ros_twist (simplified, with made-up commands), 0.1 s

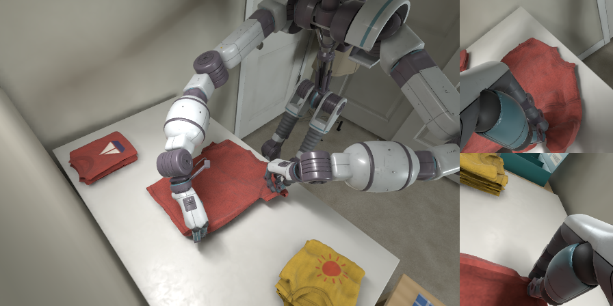R 860 210 58, -1 11 -99, 35 93 10, 0, tips 20 48 154, 25 66 155, 6 62 155. L 545 266 94, 1 4 -100, 1 100 4, 0, tips 20 -49 154, 31 -59 154, 6 -62 155. Base. Camera 1062 527 841, -48 -49 -73, -75 66 5

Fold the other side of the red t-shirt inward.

right_twist: {linear: {x: 0.008, y: -0.030, z: 0.021}, angular: {x: 0.21, y: -0.04, z: -0.05}}
right_gripper: {position: 0.000}
right_thumb: {thumb_x: 0.000, thumb_y: 0.000, thumb_z: 0.000}
right_index: {index_x: 0.000, index_y: 0.000, index_z: 0.000}
right_middle: {middle_x: 0.000, middle_y: 0.000, middle_z: 0.000}
left_twist: {linear: {x: 0.003, y: -0.059, z: 0.077}, angular: {x: 0.14, y: 0.04, z: 0.12}}
left_gripper: {position: 0.000}
left_thumb: {thumb_x: 0.000, thumb_y: 0.000, thumb_z: 0.000}
left_index: {index_x: 0.000, index_y: 0.000, index_z: 0.000}
left_middle: {middle_x: 0.000, middle_y: 0.000, middle_z: 0.000}
cmd_vel: {linear: {x: 0.000, y: 0.000}, angular: {z: 0.00}}
